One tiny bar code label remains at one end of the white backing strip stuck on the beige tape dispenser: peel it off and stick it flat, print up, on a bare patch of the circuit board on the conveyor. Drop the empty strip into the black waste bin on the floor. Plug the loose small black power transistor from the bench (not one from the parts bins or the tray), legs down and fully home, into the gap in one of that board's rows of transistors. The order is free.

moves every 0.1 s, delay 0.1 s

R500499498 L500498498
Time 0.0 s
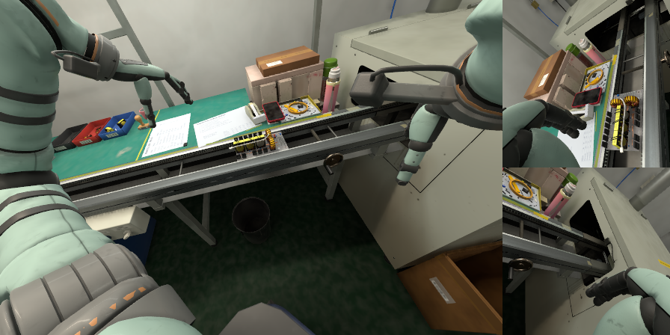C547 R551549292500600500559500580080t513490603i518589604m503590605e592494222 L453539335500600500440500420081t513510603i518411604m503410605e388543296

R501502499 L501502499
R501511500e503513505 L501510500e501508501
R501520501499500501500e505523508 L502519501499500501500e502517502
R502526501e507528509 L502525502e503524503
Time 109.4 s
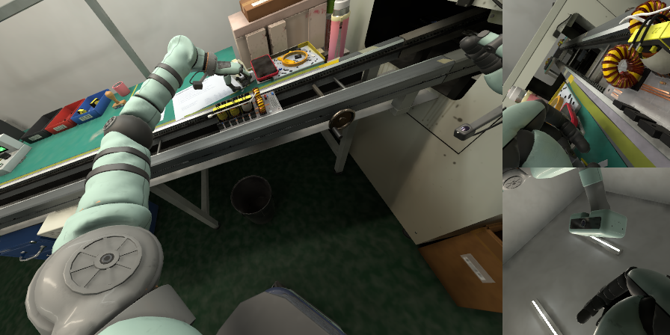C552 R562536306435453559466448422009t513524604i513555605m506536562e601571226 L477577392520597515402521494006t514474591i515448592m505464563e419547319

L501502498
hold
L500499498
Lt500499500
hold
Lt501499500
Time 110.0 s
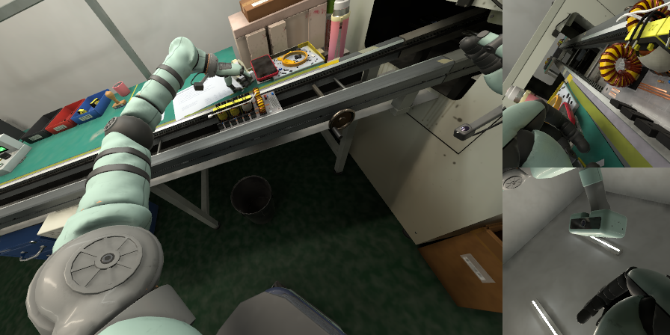C552 R562537306435453559466448422009t513524604i513555605m506536562e601571226 L478578392520597515402521494005t515473591i515448592m505464563e419548319

hold
hold
L501499498
hold
hold
L500499499
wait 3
L501500498
hold
L502501497
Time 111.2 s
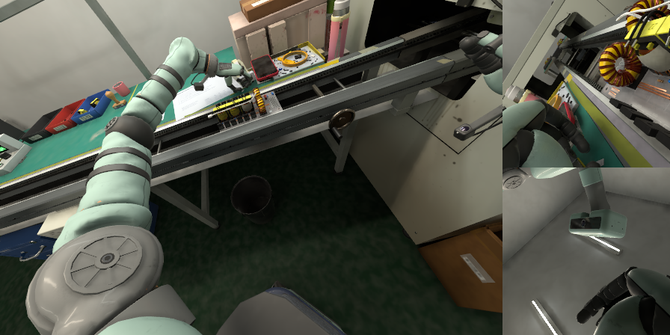C552 R562537306435453559466448422009t513524604i513555605m506536562e601571227 L478579392520597515402521494005t514473590i515448592m505464563e420548319

L504501496t501500500e502499501
L505500496
L505500497
hold
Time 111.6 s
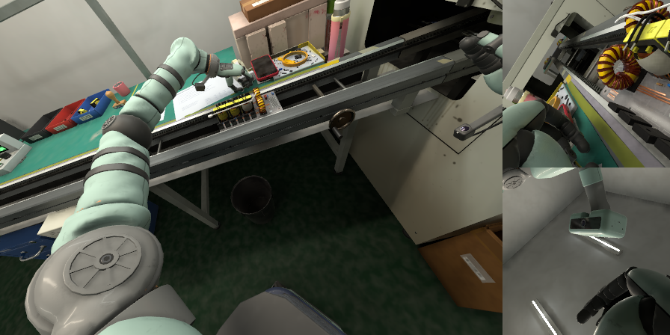C552 R562536306435453560466448422009t513524604i513555605m506536562e601571227 L479579391520597515402521494006t514474590i515448592m505464563e419547319

hold
L501500498t502499501
hold
Lt503499501
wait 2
L501497498
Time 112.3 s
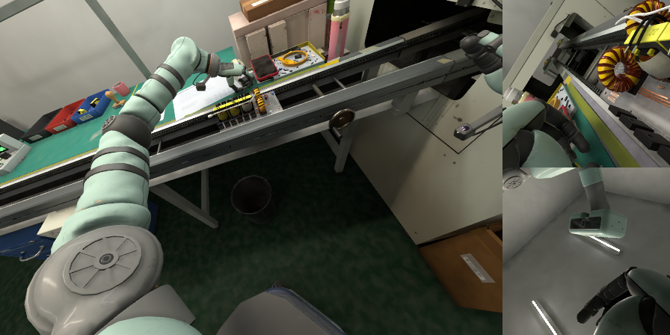C552 R562536306435453559466448422009t513524604i513555605m506536562e601571227 L479579391520597515402521494005t514474590i515448592m505464563e419547319

L501494498
L500494499
Lt500499500
Lt499500500
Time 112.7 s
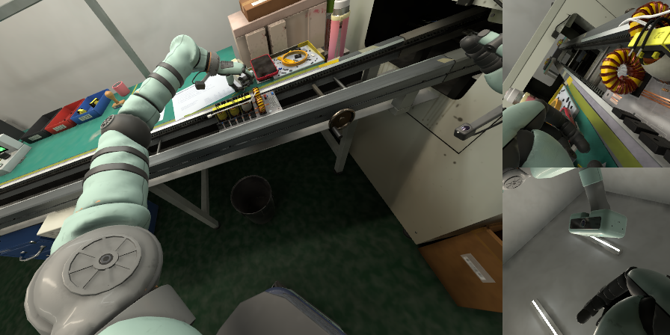C552 R562536306435453559466448422009t513524604i513555605m506536562e601571226 L479577391520597515402521494005t516473591i515448592m505464563e419546319

Lt498500500
L500498498
hold
hold
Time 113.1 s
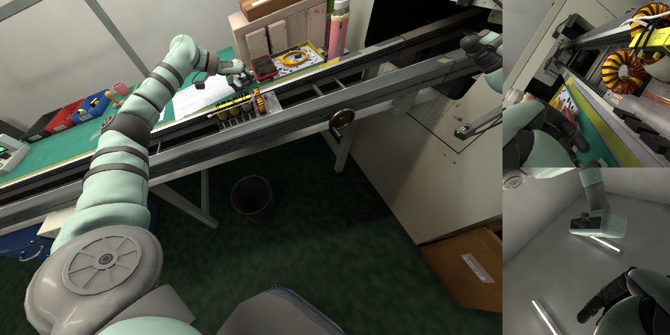C552 R562536306435453559466448422009t513524604i513555605m506536562e601571226 L479577391520597515402521494005t515473591i515448592m505464563e419546319

hold
hold
hold
hold
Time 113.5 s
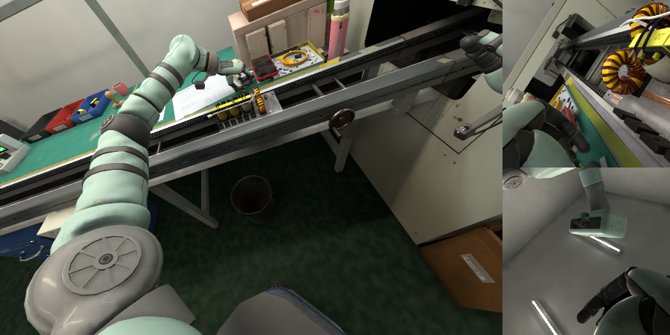C552 R562536306435453559466448422009t513524604i513555605m506536562e601571226 L479577391520597515402521494005t515473591i515448592m505464563e419546319

L500497498
L500496498
L500495498
L500495498
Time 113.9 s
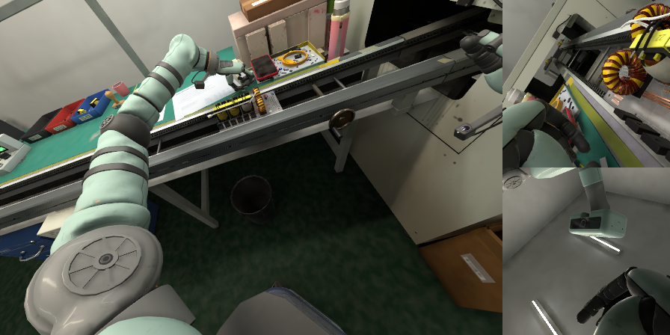C552 R562536306435453559466448422009t513524604i513555605m506536562e601571226 L479577391520597515402521494005t515473591i515448592m505464563e419546319

L500495498
L500495498
hold
hold
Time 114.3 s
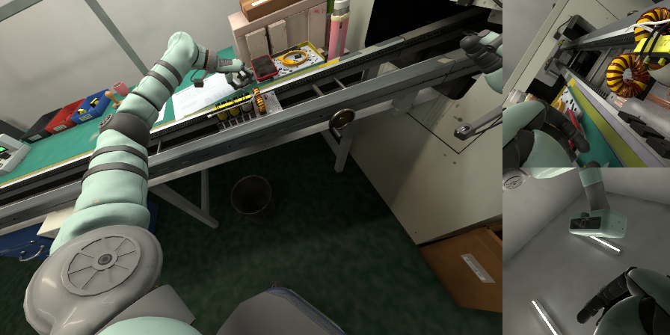C552 R562536306435453559466448422009t513524604i513555605m506536562e601571226 L479576391520597515402521494005t515473591i515448592m505464563e419546319

hold
hold
hold
hold
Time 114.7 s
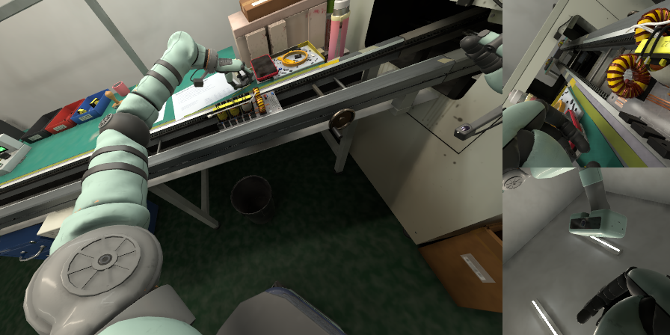C552 R562536306435453559466448422009t513524604i513555605m506536562e601571226 L479575391520597515402521494005t515473591i515448592m505464563e419546319

L500495498
L500493497
L500491496
L499490494
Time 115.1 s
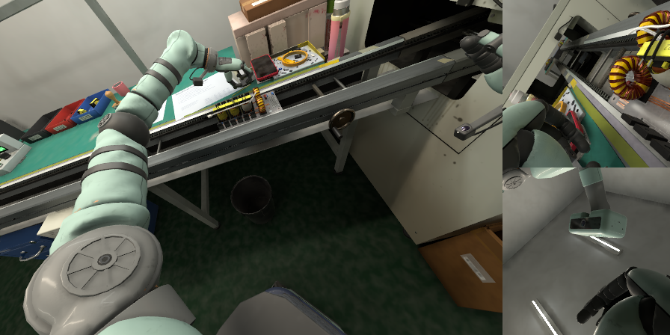C552 R562536306435453559466448422009t513524604i513555605m506536562e601571226 L479574390520597515402521494005t515473591i515448592m505464563e418545318

L498490492
L496491489499500500500
L495493486498500500500
L494494484498500500500
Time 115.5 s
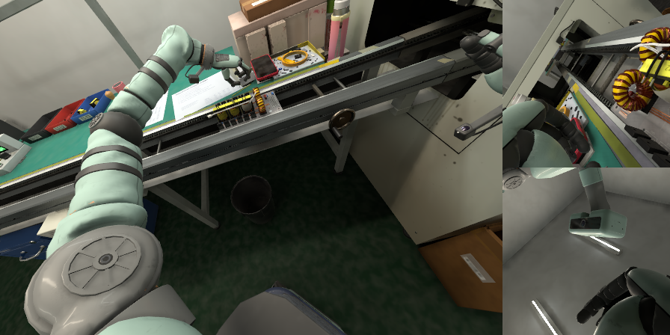C552 R562536306435453559466448422009t513524604i513555605m506536562e601571226 L478571387520597514402521494005t515473591i515448592m505464563e414542316

L494495484498499500500
L494496484498499500500
L493497483497500499500
L492498483497500499500
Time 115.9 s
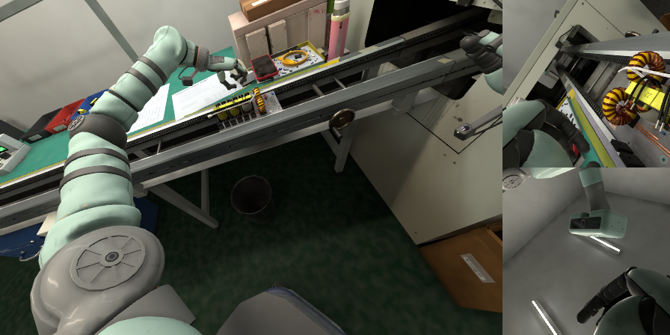C552 R562536306435453559466448422009t513524604i513555605m506536562e601571226 L475569381519597512402520492005t515473591i515448592m505464563e407539312

L492499484497500500500
L493500485
L494503488498500500500
L494506491
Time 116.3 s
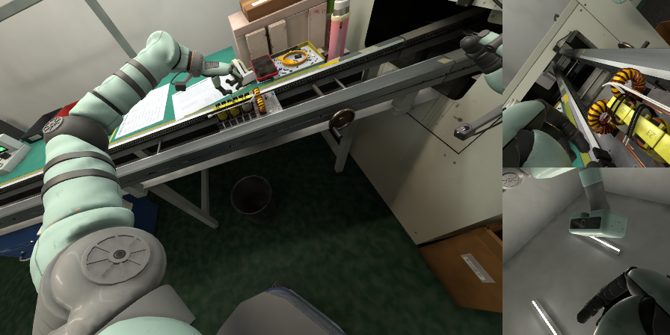C552 R562536306435453559466448422009t513524604i513555605m506536562e601571227 L472570374520598508403520491005t515473591i515448592m505464563e403535308

L496508494
L498508497
L500506498
L500504498
